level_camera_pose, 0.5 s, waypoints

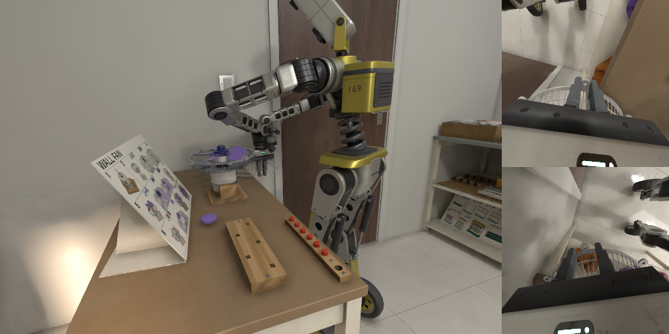R 70 338 1342, 0 100 1, 77 0 -64, 35. L 31 356 1108, 0 100 1, -94 0 -35, 16. Base. Camera 371, -2 28 96, 100 6 0
R518584585500600501577500436035 L508589527500600501406500465016 B500500500

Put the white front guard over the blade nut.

R517590586500600501577500437035 L508589527500600501406500465000
